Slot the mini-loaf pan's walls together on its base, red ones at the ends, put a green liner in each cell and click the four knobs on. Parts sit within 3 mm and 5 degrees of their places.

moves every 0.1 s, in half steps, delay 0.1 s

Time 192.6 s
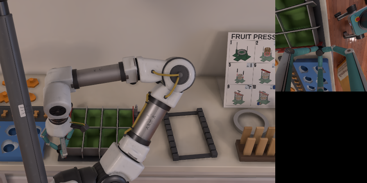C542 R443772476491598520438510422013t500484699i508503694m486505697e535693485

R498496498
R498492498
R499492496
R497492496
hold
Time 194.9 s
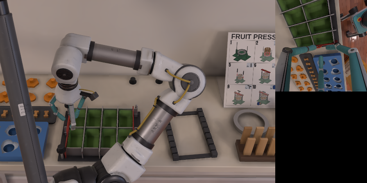C542 R454750495493598520432510427033t500477700i520512699m480511700e546703484

R570498621502514500500e540562514
R568498621502514500500e533556514
R568498623504514499500e529550510
R570498621504514499500e522542510
R570498621504514499500e518538511
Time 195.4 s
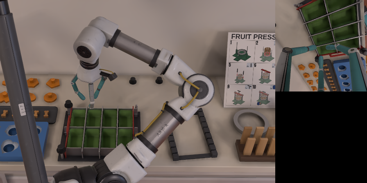C542 R468750521494598521425509434033t500477700i520512699m480511700e553713486

R570500621502514498500e513532512
R570498621502514498500
R568498623502512500500
R568498623504512499500
R570498621504512499500
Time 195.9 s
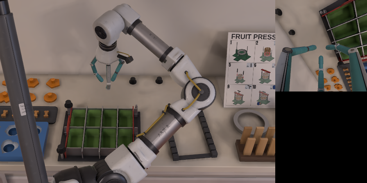C542 R482750546496598521420510441033t500477700i520512699m480511700e554717488

R570498621504514499500
R570500621504514499500e481504526
R570502621504514499500e476504531
R564522612502514500500
R554548595502512500500
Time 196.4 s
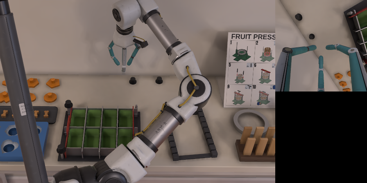C542 R496751571498597522415510449033t500477700i520512699m480511700e550717493

R538578568502510500500
R523602540504508499500
R512606518
R503592505e523548503
R500564500
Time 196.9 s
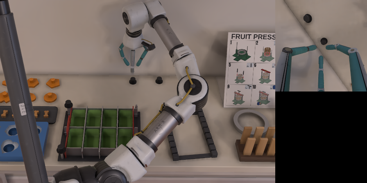C542 R503768583499597523412510454033t500477700i520512699m480511700e552724495

hold
R499514496
hold
hold
hold
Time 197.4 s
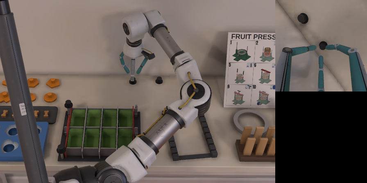C542 R503775583499597524412511454033t500477700i520512699m480511700e554727495

R497512496
R499526496500500498500
R499536496
R500534498
R499522496
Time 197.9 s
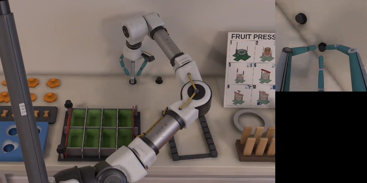C542 R503779583500597524412511454033t500477700i520512699m480511700e555728495

hold
hold
hold
hold
Rt500505500i496498500m505498500
hold
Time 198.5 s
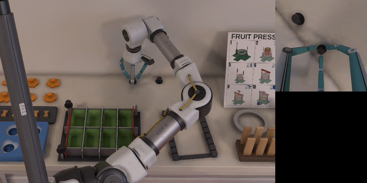C542 R503782583500597523412511454031t500478700i519511699m481511700e555729495

Rt500506500m505498500
Rt500505500i497498500m504497500
Rt500505500i497498501m504497500
Rt500506500i497498501m505497500
Rt500500499i496497500m500500499
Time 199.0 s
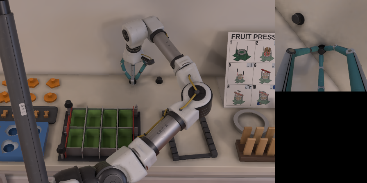C542 R503782583500597523412511454019t500485700i515509700m486508700e555729495

Rt500506498i493496497m507495497
Rt500514494i483490492m518489492
Rt500518494i481489491m521488491
Rt500516494
Rm520488492
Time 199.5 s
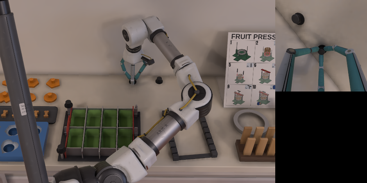C542 R503782583500597523412511454015t500487699i513508699m487508699e555729495

hold
hold
R499480496
R498460490
R499432474
R501416453
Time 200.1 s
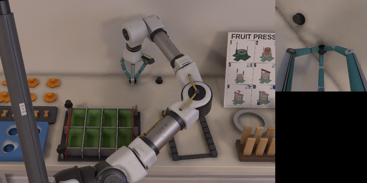C542 R503779582500597523412511454015t500487699i513508699m487508699e555727494

R505418425e520498476
R507430403
R509448386
R509464376t500516495i480488491m521487491
R510478369498500500500
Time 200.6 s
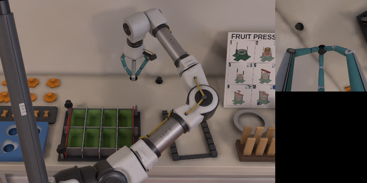C542 R505765566500597524412511454015t500487699i513508699m487508699e561729486

R510488369t500518494i477486490m524485490
R509494374t500520493i474485488m527484488
R508496380t500521492i473484487m528484487
R506498401
R505498423
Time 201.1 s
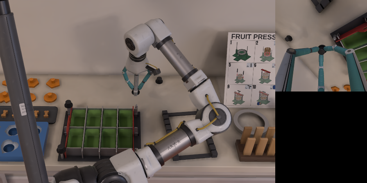C542 R507763541500597524412511454015t500487699i513508699m488508699e569739478

R501498453
R499498476t500514495i481489492m520488492
hold
hold
hold
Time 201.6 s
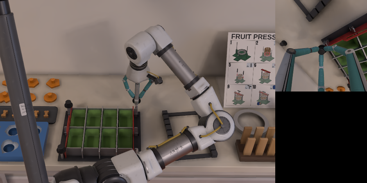C542 R507763533500597523412511454015t500487699i513508699m488508699e570741477

hold
R500510498
R500520498
R500526498
R498524498
R498522498
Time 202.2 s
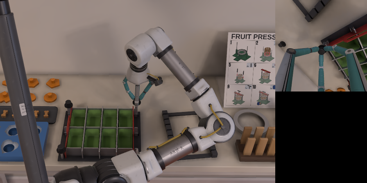C542 R508767534500597523412511454015t500487699i513508699m488508699e571743477

R498518498
R500512498
hold
hold
hold
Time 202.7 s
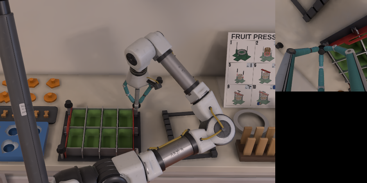C542 R508770534500597523412511454015t500487699i513508699m487508699e572745476

R497506496
R497512496
R498520498t500515495i479488491m522488491
R500526498500500498500t500518494i477487490m525487489
R500532500t500521493i476486489m527486488
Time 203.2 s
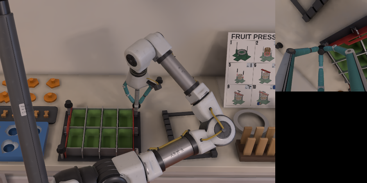C542 R507770533500597524412511454015t500486699i512507698m487506699e572746476

R500536500t500523491i475486489m528485487
R500534500
hold
hold
R500514502
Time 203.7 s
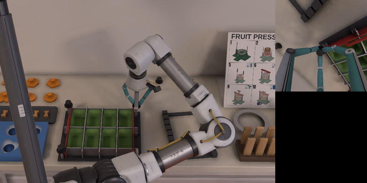C542 R507772533500597524412512454013t500486699i509504694m485504698e572747476

R500504500
R500496500
R500490498
hold
hold
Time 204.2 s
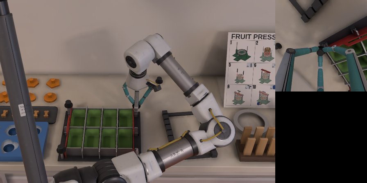C542 R507771533500597523412511454014t500486699i509506696m486506699e572746476

Rt500515495i485490496m522489492
Rt500516495i484489495m523488491
Rt500519493i481488493m526486489
Rt500517494i483489494m523488491
Rt500509497i491495497m512494496
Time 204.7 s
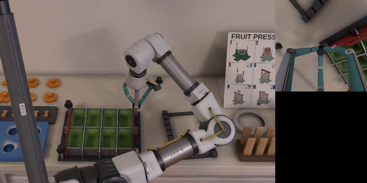C542 R507771533500597523412511454015t500485700i510506697m485506699e572746476

Rt500500499i500500501m500501500
R497498496t500499500i501501500m499501500
Rt500499500i501501500m499501500
R498488498t500499500i502501500m499501500
R498464498t500498499i502502500m498501499
R501432504t500493499i508505501m496504499
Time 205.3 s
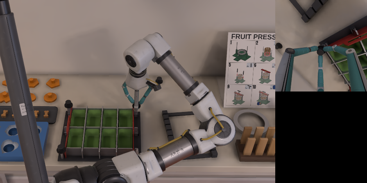C542 R507770533500597523412511454022t500482699i513508697m483507700e571745477

R504402511t500494500i509505502m497504500
R515396534i506503502e480426502
R529408563i501500501e480422494
R543434591502500500500e480426490
R555462611e480432490
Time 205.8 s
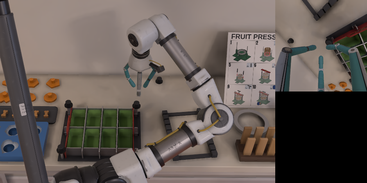C542 R511752542500597523412511454034t500476699i520512699m480511699e567730477

R562482624e478446500
R565492630504502501500
R566498632
R564504632
R560520623
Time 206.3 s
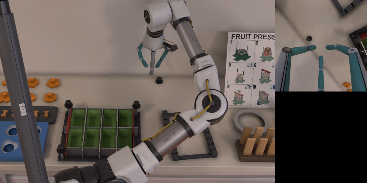C542 R524750568499597523411510455034t500476699i520511699m480511699e561719480

R551546608
R539578582
R525606550504500499500
R513610524
R504598507
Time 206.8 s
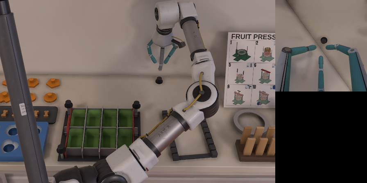C542 R531766584500597524411511455034t500476699i520511699m480511699e559722485

R498568500e519544502
R497538496
hold
hold
hold
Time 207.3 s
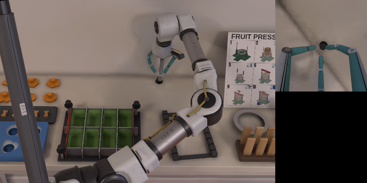C542 R531775585500597525411511455034t500476699i520511699m480511699e562727485

R499514496
R499528496
R499538496502498500500
R497534496
R497522496
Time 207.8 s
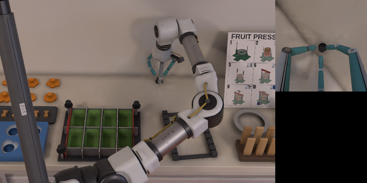C542 R531780585499597525412511454034t500476699i520511699m480511699e563730484

R499510496500500500500
hold
hold
hold
Rt500503500i498499500m503499500
Rt500505500i496498500m504498500
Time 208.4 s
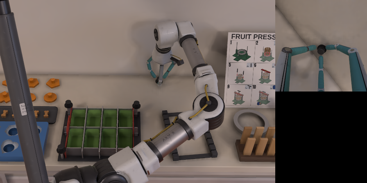C542 R531782585499597525412511454032t500477699i519511699m480511699e564731484

Rt500505500m504498500
Rt500505500i496498500m504498500
Rt500505500i496498500m504498500
Rt500505500i496498500m504498500
Rt500505500i496498500m504497500
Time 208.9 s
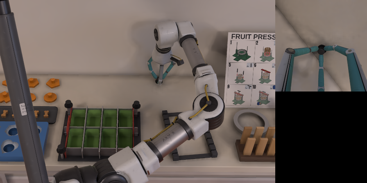C542 R531782585499597525412511454019t500485700i514508700m486508700e564731484

Rt500504498i494496498m507496497
Rt500512495i484490493m517490493
Rt500520491i475485487m526485487
Rt500521491i473485487m527484487
Rt500520492
Rt500519493
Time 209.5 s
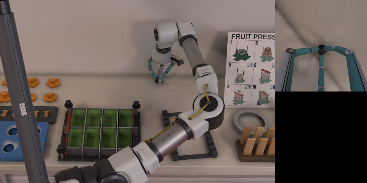C542 R531782585499597525412511454015t500487698i512507699m487508699e564731484

hold
hold
R497478495
R496456491
R493426475500496500500
R490408453500494500500
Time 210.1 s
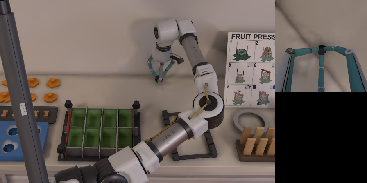C542 R531777584499597525412511454015t500487698i512507699m487508699e563729484

R484408424500490500500
R478418400500488500500
R474442381500486500500e534544467
R472462371500484498500
R470478365498484498500
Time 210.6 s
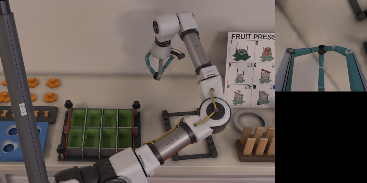C542 R527762565497597526416512447015t500487698i512507699m487508699e569733477

R473488367498486498500
R478492390498488500500
R484498420498492500500t500518494i473486488m527483487
R486498444498494500500
R488498453498494500500e507516486
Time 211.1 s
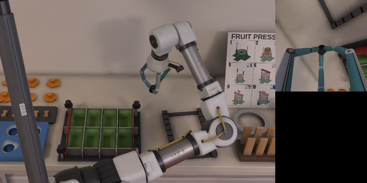C542 R523761545495597526420512441015t500487698i512507699m487507699e573745474

R489496455e509506482
R489496455498494500500e511502475
R488496451e511500473
R487498447498494500500e512506471
R486498442500494500500e512506469
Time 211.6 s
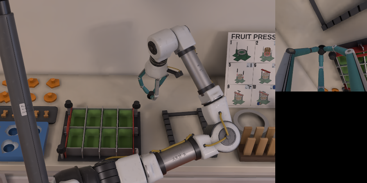C542 R521761536494597525423512438015t500487698i512507699m487507699e575745469

R485498438500492500500e514500458
R486498433500492500500e515484442
R481496416498490500500e519460404
R476496393498488500500e517438364
R472496373498486500500e507424335
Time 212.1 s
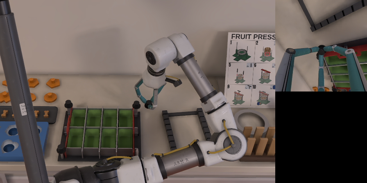C542 R518761521493597524427512433015t500487698i512507699m487507699e578740454

R470496363498486500500e496430321
R468498364498486502500e492462342
R468498364498486502500e489486357
R468502366498486502500e485502368
R472504373498486500500m528485487e489516386
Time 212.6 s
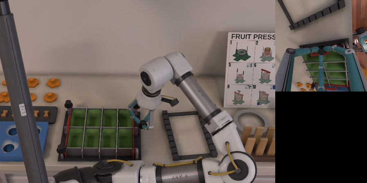C542 R512761494491597524434512426015t500487698i512507699m487507699e577730422

R476506393498488500500
R481510418
R488508449498494500500
hold
hold
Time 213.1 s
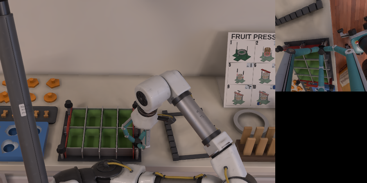C542 R509763478489597523438512422015t500487698i512507699m487508699e575734409

hold
hold
R499510496
R499522496502502502500
R499528496
R500526498
